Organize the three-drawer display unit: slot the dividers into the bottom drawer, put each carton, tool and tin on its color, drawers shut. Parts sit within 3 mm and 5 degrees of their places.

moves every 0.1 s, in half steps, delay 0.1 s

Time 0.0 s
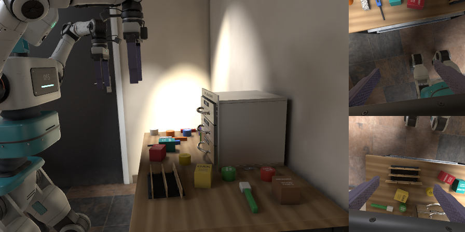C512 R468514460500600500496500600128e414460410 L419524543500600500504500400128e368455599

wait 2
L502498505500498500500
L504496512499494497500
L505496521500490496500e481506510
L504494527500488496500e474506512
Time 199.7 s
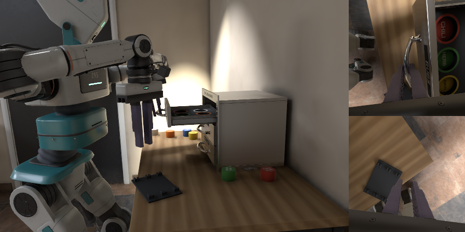C512 R476556423501600500433500426022e420502375 L478554520516599500598484508014e482500593

L441502497500502511500
L460502498499502508520
L481502499
hold
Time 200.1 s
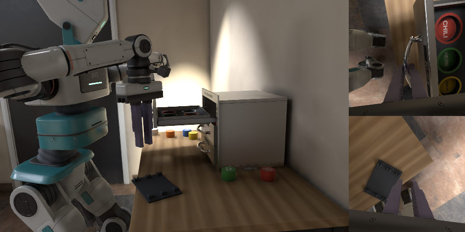C512 R476556423501600500433500426022e420502375 L466554519510599500599490507014e483498590

L503502499501500503500
hold
hold
hold
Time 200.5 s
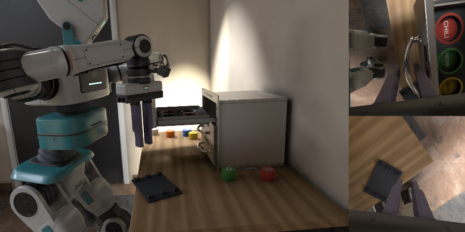C512 R476556424501600500433500426022e420502375 L466555519509600501599491507034e483499589

L498472499
L496444499
L494424500e482436502
L491418501500500500536e477426504
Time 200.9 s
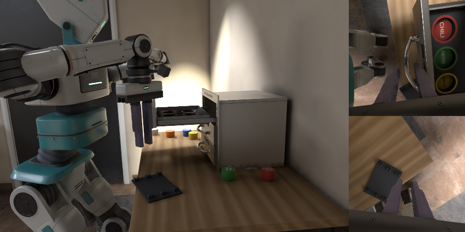C512 R476556424501600500433500426022e420502375 L465547519509600501599491507034e483496589

L494420504e470430510
L497430514e470446516
L504452540e467472541
L512474569502500501500e460492570
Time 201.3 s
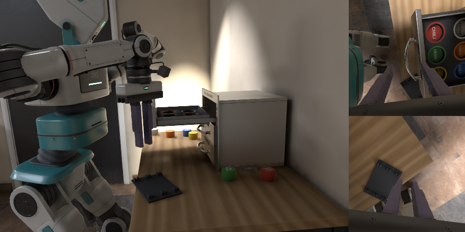C512 R476556423501600500433500426022e420502375 L464530521509600500599491507070e476481591

L522498598504500500500e453520594
L528514618e445548605
L529530625504502501500e438570607
L531540621e427572596
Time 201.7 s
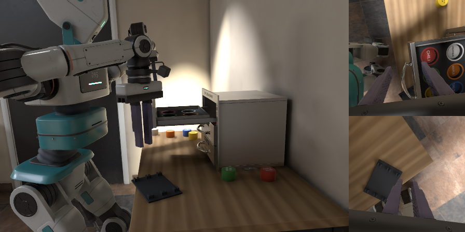C512 R476556424501600500433501426022e420502375 L469531543509600502599491507070e466485611

L530552612504502501500e421570583
L528560605e418566569
L530572601504502501500
L530582599501502503500
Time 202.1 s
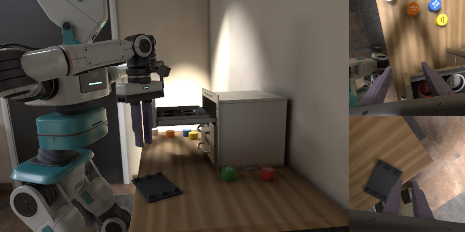C512 R476556424501600500433501426022e419502375 L476542567507600502600493505070e449501630

L530590595501502503500
L531594593501502503500
L530598589499502502500
L531598587499502504500
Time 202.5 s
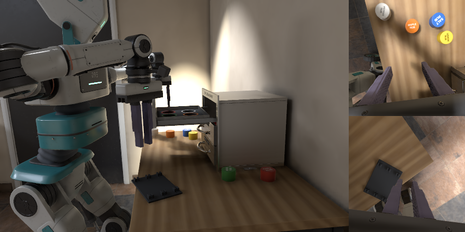C512 R476556424501600500433501426022e419502375 L482562587504600501600496504070e430510638

L532598585
L529596582499502502500
L524582571499502502500
L521566557
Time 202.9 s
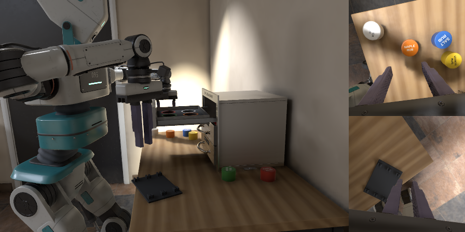C512 R476556424501600500433501426022e419502375 L488582605501600500600499502070e421512640

L517548539500500500500
L510530523
L506514511
hold
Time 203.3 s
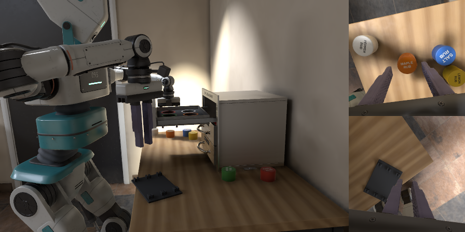C512 R476556424501600500433500426022e420502375 L491591612500600499600500502070e422512640

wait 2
L500500500
L500502500
L498518499
L498536499
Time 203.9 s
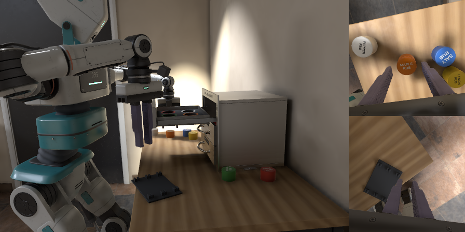C512 R476556424501600500433500426022e420502375 L491592613501600499600499502070e422512640

L500540500
L500534500502502501476
L500520500
L500508500500500500500
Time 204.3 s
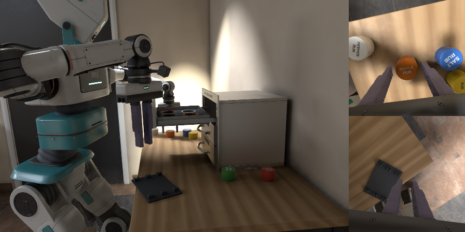C512 R476556424501600500433500426022e420502375 L491599613500600500600500501070e424512640

hold
L500500500
hold
hold
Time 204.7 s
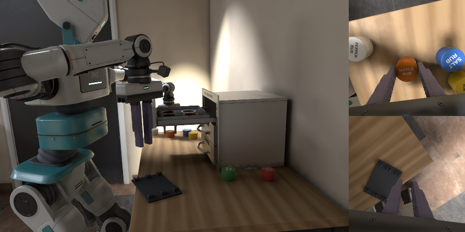C512 R476556424501600500433500426022e420502375 L491601613500600500600500501051e424512640

L500500500500500500494
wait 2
L501482498
L503460493500504500500
L511434472500518500500
L517416449500532500500
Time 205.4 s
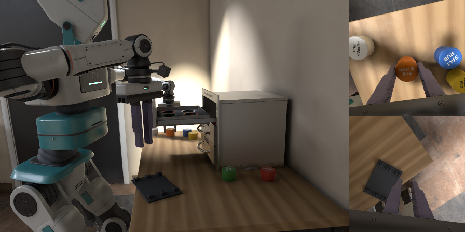C512 R476556424501600500433500426022e420502375 L491596612500600500600500500051e423512640

L523404434499540502500
L523400428499544502500
L526398422500546500500
L526400420500548500500
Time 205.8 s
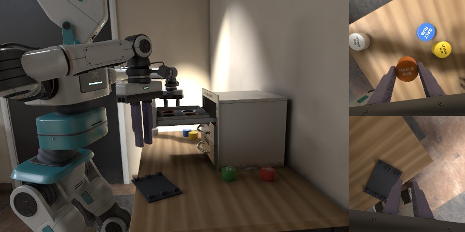C512 R476556424501600500433500426022e420502375 L496576599500600500596500472051e431511638

Re498500499 L527402418500548500500e581474467
L528406415500548500500e582462459
L529414408500550500500
L528426404499550502500
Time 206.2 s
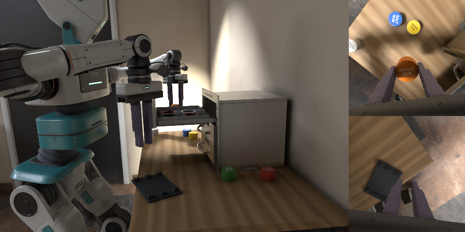C512 R476556424501600500433500426022e420502375 L501555581500600500580500440051e449506631

L529440402500546500500
L527456401498544499500e566466435
L529474391498546499500e560458427
L531488381498548499500e560462416
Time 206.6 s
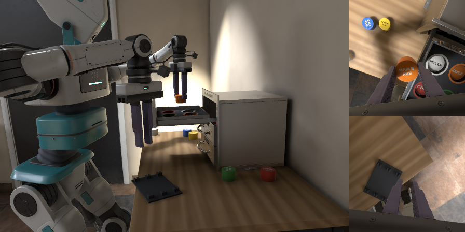C512 R476556424501600500433500426022e420502375 L507541560499600500553501415051e466498617

L529502378501546498500e558476409
L527514384499544497500
L524522404498536499500
L518526425498526499500
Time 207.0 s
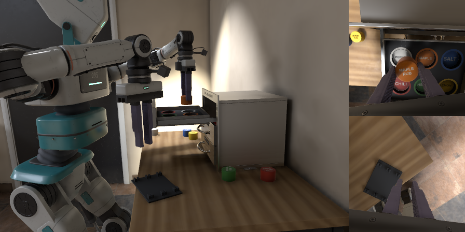C512 R476556423501600500433500426022e420502375 L513541534499600501521501402051e478493597

L511528455498516499500
L506524479498508499500
L502514494
hold
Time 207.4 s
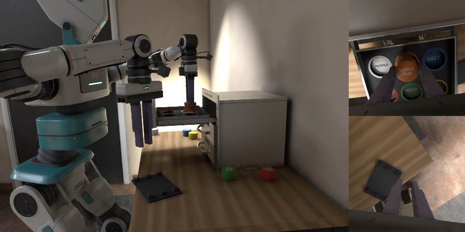C512 R476556424501600500433500426022e420502375 L516547523499600500507500400051e483495588

hold
hold
L499502502
L499506502
L502510501
